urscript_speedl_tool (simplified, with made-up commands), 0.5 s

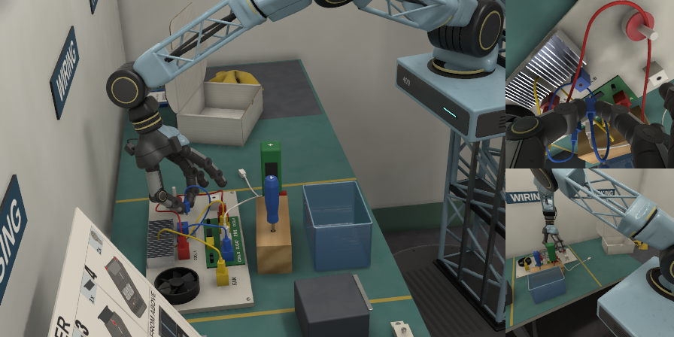R -190 799 1289, 31 94 -15, 60 -8 79, 5, tips 0 -15 175, 30 95 176, 0 14 178, -30 95 176. Base. Camera 893, -2 49 87, 100 5 0

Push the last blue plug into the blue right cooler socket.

speedl(in_tool([0.005, -0.002, 0.009, -0.01, -0.05, -0.04]), a=5)
rq_move(255)
set_thumb([0.000, -0.031, 0.023])
set_index([0.000, -0.016, 0.006])
set_middle([0.000, 0.040, 0.044])
set_ring([0.000, -0.018, 0.007])
set_base([0.000, 0.000, 0.000])
